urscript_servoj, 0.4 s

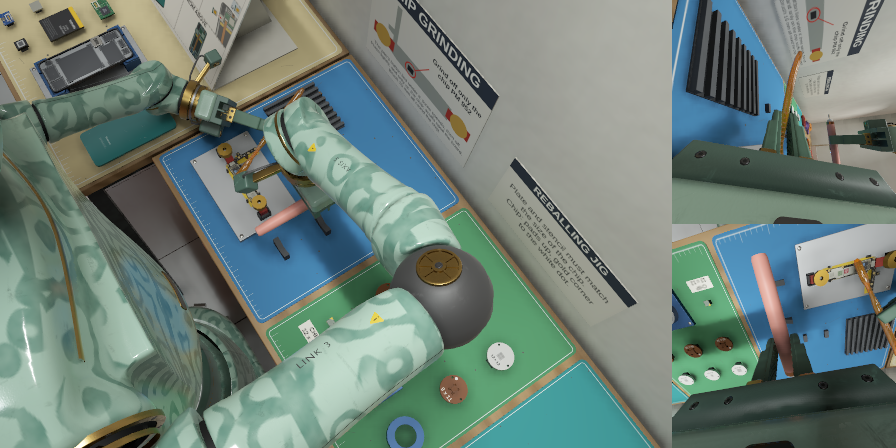R joints 93 2 -114 94 -120 79 73, 387 39 142, 7 0 -100, 0 100 0, 19. L joints -9 23 0 88 130 -56 -25, 416 225 64, 65 -74 -16, -25 -41 88, 9. Torso joints 405. Base. Camera 189 -283 990, 23 29 -93, 84 -55 3
servoj([1.6245, 0.0361, -1.9812, 1.6493, -2.0920, 1.3763, 1.2730]) # right
rq_move(212) # right
servoj([-0.1552, 0.4100, -0.0079, 1.5358, 2.2668, -0.9834, -0.4306]) # left
rq_move(234) # left
set_torso([0.405])
set_base([0.000, 0.000, 0.0000])

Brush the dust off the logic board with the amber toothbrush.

rq_move(255) # right
servoj([-0.1781, 0.4057, 0.0108, 1.5463, 2.2724, -0.9924, -0.4588]) # left
rq_move(255) # left
set_base([0.000, 0.000, -0.0001])
